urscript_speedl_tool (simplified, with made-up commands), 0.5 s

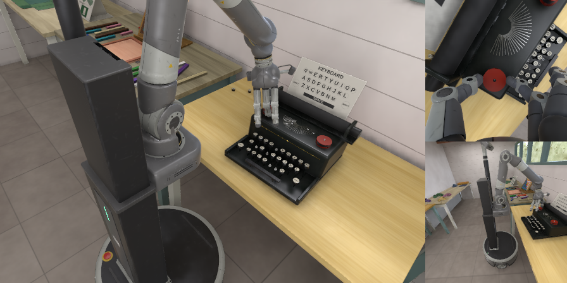R 246 612 881, 27 96 -10, -24 -3 -97, 48, tips 0 -40 176, 30 111 167, 0 31 178, -30 116 165. Base. Camera 784, 3 67 74, 100 -5 0

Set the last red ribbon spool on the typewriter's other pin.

speedl(in_tool([-0.006, 0.000, 0.019, 0.00, 0.00, 0.00]), a=5)
rq_move(200)
set_thumb([0.000, 0.000, 0.000])
set_index([0.000, 0.000, 0.000])
set_middle([0.000, 0.000, 0.000])
set_ring([0.000, 0.000, 0.000])
set_base([0.000, 0.000, 0.000])
